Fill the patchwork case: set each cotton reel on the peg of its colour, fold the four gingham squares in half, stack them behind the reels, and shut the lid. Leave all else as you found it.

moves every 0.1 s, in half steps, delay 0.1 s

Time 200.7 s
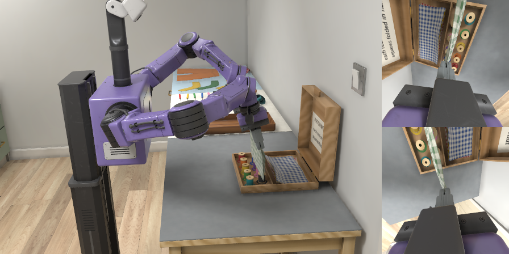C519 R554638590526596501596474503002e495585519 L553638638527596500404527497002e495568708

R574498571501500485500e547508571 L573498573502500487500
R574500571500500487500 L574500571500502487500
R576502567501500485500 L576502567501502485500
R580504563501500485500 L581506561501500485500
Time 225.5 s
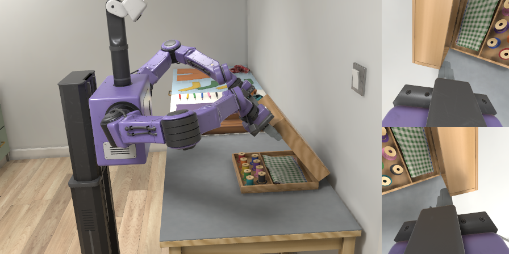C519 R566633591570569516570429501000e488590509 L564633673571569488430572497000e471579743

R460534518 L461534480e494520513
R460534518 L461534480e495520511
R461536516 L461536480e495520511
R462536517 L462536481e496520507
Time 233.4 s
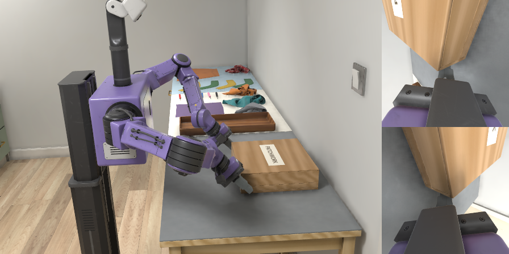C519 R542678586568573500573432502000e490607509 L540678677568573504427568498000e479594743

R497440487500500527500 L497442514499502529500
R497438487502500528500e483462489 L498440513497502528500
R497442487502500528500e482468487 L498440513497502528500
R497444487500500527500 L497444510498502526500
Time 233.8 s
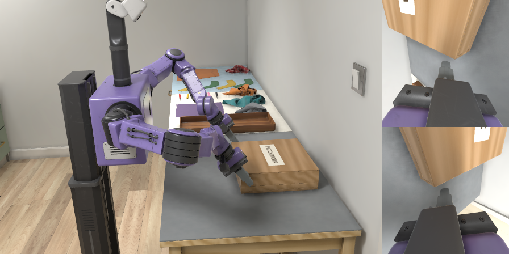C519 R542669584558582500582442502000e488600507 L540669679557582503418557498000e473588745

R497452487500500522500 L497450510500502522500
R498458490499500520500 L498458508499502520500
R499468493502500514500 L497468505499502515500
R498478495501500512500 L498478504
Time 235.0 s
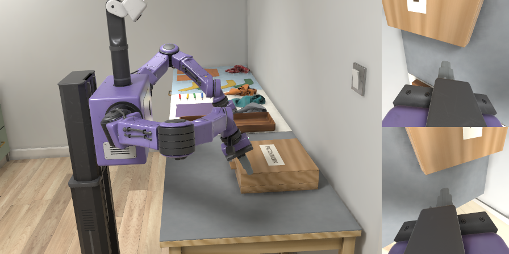C519 R542658581542591500591458501009e485594505 L539658682542591501409542499003e469583746

R493480487501500507540 L495480511501500507540
R489470481500500509540 L490470515500500509540
R486460475500500513540 L487460522500500513540e477502511
R482450469500500518516 L485450526500500518522e473500513
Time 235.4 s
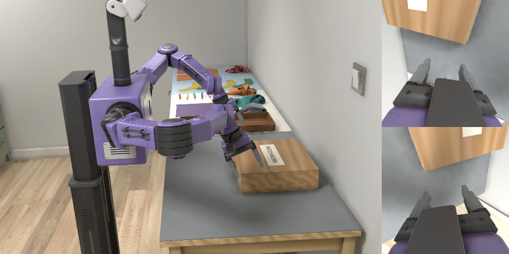C519 R541655579539592500592461501089e484593504 L538655683539592501408539499083e467583746

R480442463500500522500 L484442532500500522500
R478438460499500524500 L481438533499500524500
R479434458499500524500 L480434535499500524500
R477434457499500524500 L478434534499500524500
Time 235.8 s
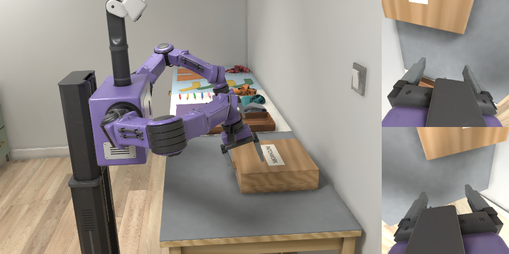C519 R537645573527596500596473502094e478589501 L535645689527596500404527498094e462582748

R479434458500500522500e477488488 L478434534499500524500
R478438460500500522500 L480438530500500522500
R480446465501500521500 L484444528501500521500
R484454470500500518500 L487452525500500518500
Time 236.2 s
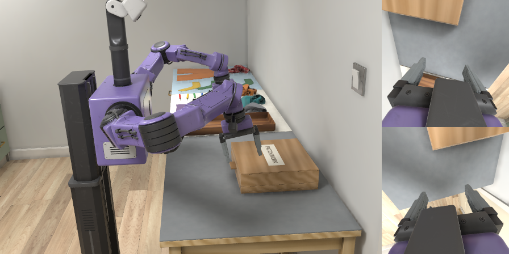C519 R534637567517599500599483502094e475587500 L532637693517599500401517498094e460580748

R488464479500500513500 L490464520500500513500
R492474485499500511500 L493474514500500509500
R496484491
L498492504501500503500
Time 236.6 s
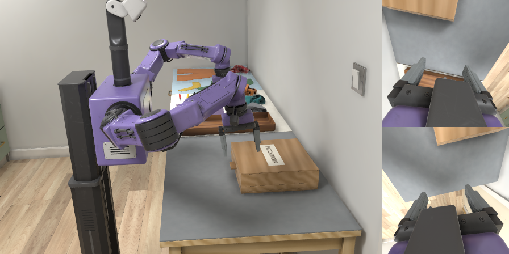C519 R532631564510600500600490502094e474586499 L531631696510600500400510499094e459578748

L499498502
hold
hold
hold
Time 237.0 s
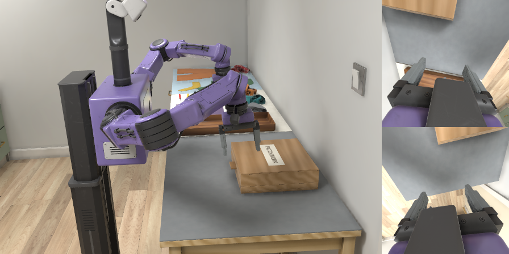C519 R532631563509600500600491502094e474585499 L531630696509600500400509499094e459578748

hold
hold
hold
hold
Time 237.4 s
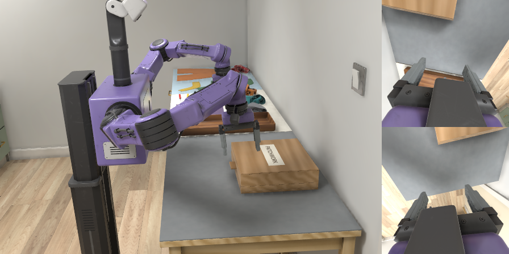C519 R532631563509600500600491502094e474585500 L531630696509600500400509499094e459578748

hold
hold
hold
hold
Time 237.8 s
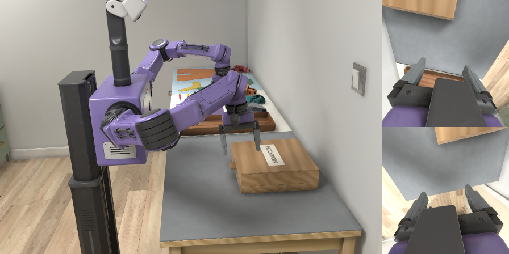C519 R532631563509600500600491502094e474585500 L531630696509600500400509499094e459578748

done
